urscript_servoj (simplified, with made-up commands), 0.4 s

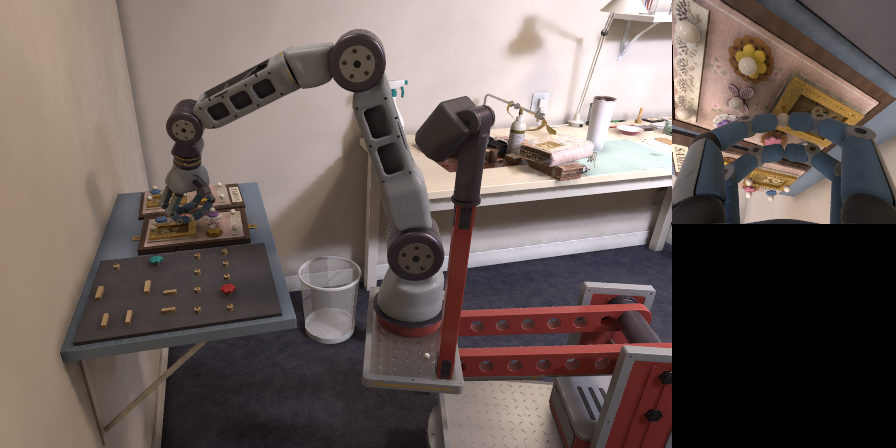R joints -2 13 103 -12 53 -42, 857 -25 864, 20 -16 -97, 65 76 0, 9, tips 18 -13 131, 18 12 131, -18 8 129, -18 -8 129. Torso joints 153. Base. Camera 387 1019 1382, 9 -89 -44, -99 -11 0
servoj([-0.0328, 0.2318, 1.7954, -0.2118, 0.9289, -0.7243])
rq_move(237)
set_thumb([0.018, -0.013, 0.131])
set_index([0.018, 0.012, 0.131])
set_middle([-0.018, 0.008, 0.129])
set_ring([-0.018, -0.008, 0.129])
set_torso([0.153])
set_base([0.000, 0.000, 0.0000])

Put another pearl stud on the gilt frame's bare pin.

servoj([-0.0350, 0.2394, 1.8046, -0.2149, 0.9129, -0.7173])
rq_move(255)
set_thumb([0.018, -0.010, 0.129])
set_index([0.018, 0.008, 0.129])
set_middle([-0.018, 0.007, 0.129])
set_ring([-0.018, -0.007, 0.129])
set_base([0.000, 0.000, 0.0002])
